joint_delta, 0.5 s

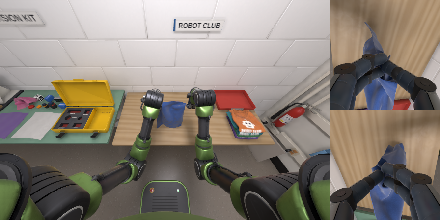R joints -7 16 127 -3 -87 -172, 585 -159 302, 27 8 -96, -96 2 -27, 0, tips 0 -11 146, 12 4 148, -12 4 148. L joints -25 19 122 -22 -88 -157, 578 47 299, 27 -6 -96, 96 12 26, 0, tips 0 4 144, 12 -5 146, -12 -7 146. Torso joints 657. Base. Head 0 52. Camera 112 2 855, 61 0 -79, 0 -100 0

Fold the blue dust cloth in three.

R500500501500499500500t500520490i500484492m500483492 L500500501500500500500t500485491i500512495m500512495 B500500500 E500500
